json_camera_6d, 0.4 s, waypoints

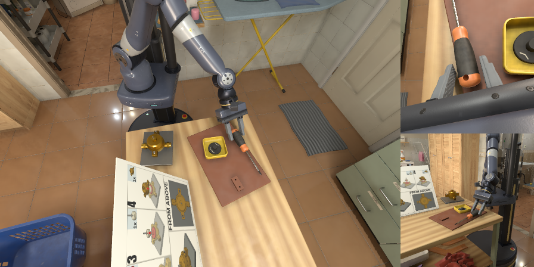R 145 5 728, 27 90 34, -90 36 -23, 42. Base. Camera 1507, 0 -54 -84
{"arm": {"position": [0.145, 0.005, 0.728], "rotation": [0.332, 0.243, -0.911, -0.903, 0.361, -0.233], "gripper": 0.042}, "base": [0.000, 0.000, 0.000]}

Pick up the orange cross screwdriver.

{"arm": {"position": [0.145, 0.008, 0.732], "rotation": [0.332, 0.243, -0.912, -0.903, 0.362, -0.232], "gripper": 0.042}, "base": [0.000, 0.000, 0.000]}
